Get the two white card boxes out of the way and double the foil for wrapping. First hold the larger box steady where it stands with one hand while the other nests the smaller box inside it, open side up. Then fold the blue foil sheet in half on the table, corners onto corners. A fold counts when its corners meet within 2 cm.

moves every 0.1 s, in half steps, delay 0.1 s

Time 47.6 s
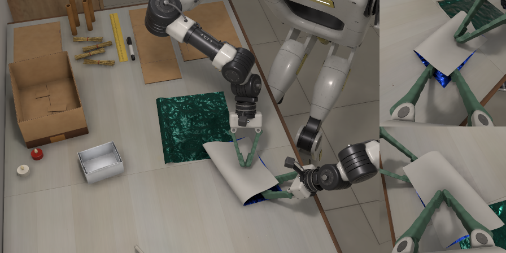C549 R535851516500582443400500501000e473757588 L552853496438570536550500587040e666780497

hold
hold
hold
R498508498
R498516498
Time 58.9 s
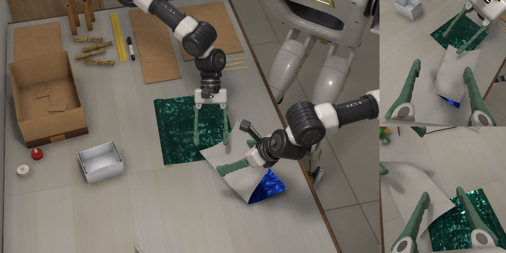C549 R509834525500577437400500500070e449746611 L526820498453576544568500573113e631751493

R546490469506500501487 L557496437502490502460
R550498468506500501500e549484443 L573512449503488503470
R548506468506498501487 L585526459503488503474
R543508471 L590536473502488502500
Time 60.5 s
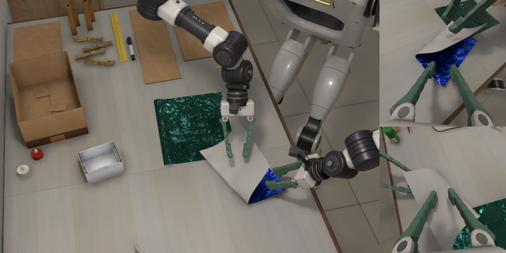C549 R528834513501582442400501499030e468744592 L554844498439571535549500587040e671771496

hold
L500526500
R502502500 L500550500
R505514505 L500552500
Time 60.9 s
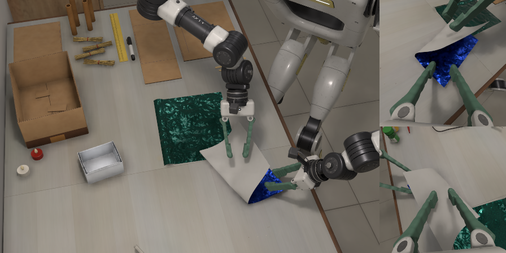C549 R528834513501582442400501499030e468744592 L554846498439571535549500587040e671772496

R510526510 L500536498
R511530513 L500520500
R511530513
R510530508
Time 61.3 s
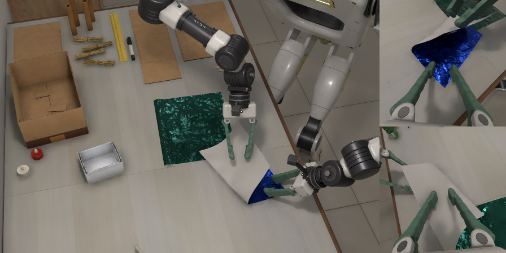C549 R530839515501582442400501499030e468747591 L554853498438571535549500587040e669776496

R510528502e512514492
R506526499e510510494
R506524499
R506524501
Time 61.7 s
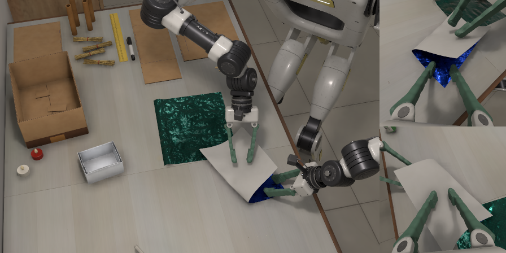C549 R532845516501582442400500500030e470750590 L554853498438571535549500587040e669775496

R504524499
R503524497
R503522497
R502512498
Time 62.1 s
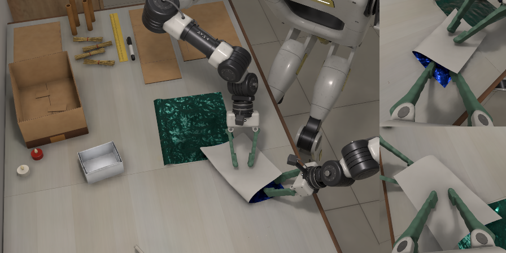C549 R533850516501582442400501499030e471754589 L554853498438571535549500587040e669775496

hold
hold
hold
R496502491
R493504486
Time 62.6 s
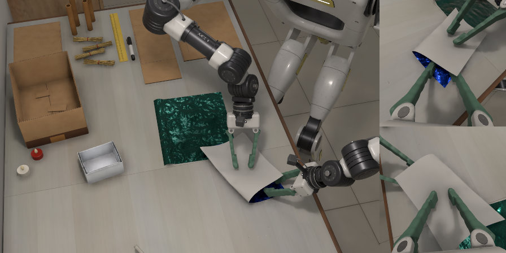C549 R534851516501582442400501499030e471755589 L554853498438571535549500587040e669775496

R496502489
hold
hold
hold
R505500485500500500490
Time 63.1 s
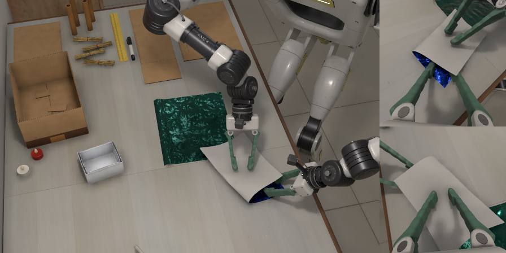C549 R533851514501582442400501499030e471756589 L554853498438571535549500587040e669775496

R511498470502500500490
R515498462502500500490
R514500464500500500490
R511502468498500500490
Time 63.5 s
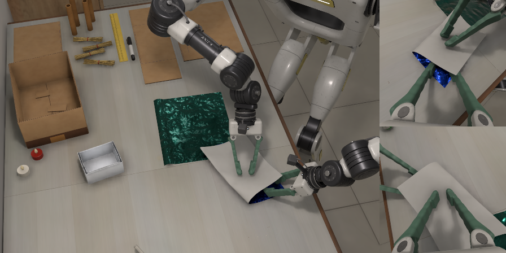C549 R535851508501582443400500499018e475756586 L554853498438571535549500587040e669775496

R508502471500500500491
R505508477500500500495
R502514482
R498518489
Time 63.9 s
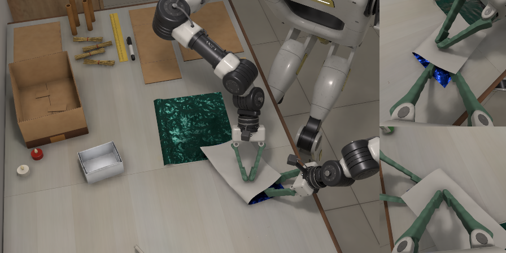C549 R537852502501582443400500499001e479757584 L554853498438571535549500587040e669775496

R497514493
R498510498
hold
hold
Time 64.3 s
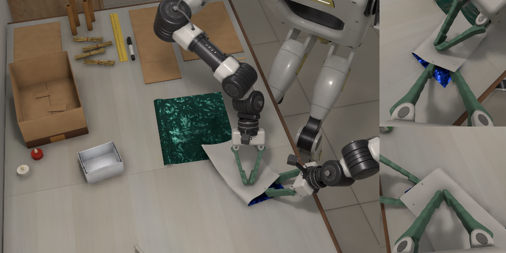C549 R537854501501582443400500499001e479759584 L554853498438571534549500587040e669775496

R497504493
R497504487
R495504485
R495504487
R496504491
